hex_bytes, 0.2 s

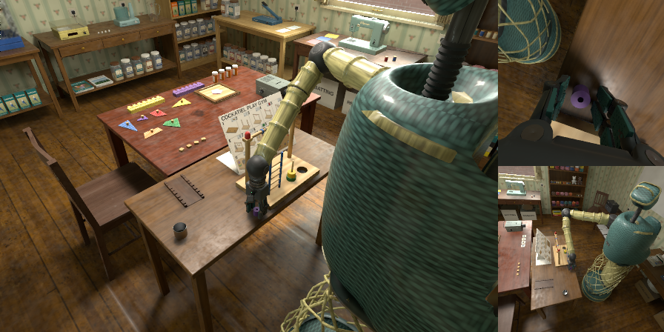R 35 952 912, 0 100 0, -79 0 61, 50. Base. Camera 977, 0 62 79, 100 0 0

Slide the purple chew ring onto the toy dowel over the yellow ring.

7FC80481F8008008008D5800800800
